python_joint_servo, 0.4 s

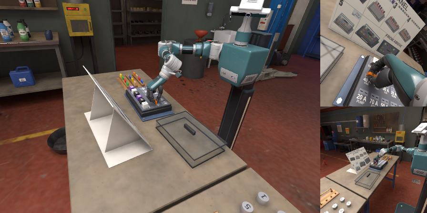R joints 87 36 -88 109 52 -81 79, 569 -40 69, 0 3 -100, 100 -6 0, 4, tips 15 35 124, 23 53 126, 6 55 125, -10 43 56, -22 42 51. Torso joints 632. Base. Camera 940 694 545, -41 -74 -53, -89 46 5
arm.servo_j([1.523, 0.636, -1.540, 1.899, 0.912, -1.413, 1.380])
arm.gripper.move(0.004)
arm.move_thumb(0.015, 0.035, 0.124)
arm.move_index(0.023, 0.053, 0.126)
arm.move_middle(0.006, 0.055, 0.125)
arm.move_ring(-0.010, 0.043, 0.056)
arm.move_little(-0.022, 0.042, 0.051)
torso.move(0.632)
base.move(0.000, 0.000, 0.000)

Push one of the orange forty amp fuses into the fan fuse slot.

arm.servo_j([1.507, 0.635, -1.548, 1.898, 0.894, -1.403, 1.387])
arm.gripper.move(0.000)
arm.move_thumb(0.020, 0.065, 0.111)
arm.move_index(0.019, 0.037, 0.119)
arm.move_middle(0.005, 0.042, 0.118)
arm.move_ring(-0.010, 0.043, 0.057)
arm.move_little(-0.021, 0.041, 0.052)
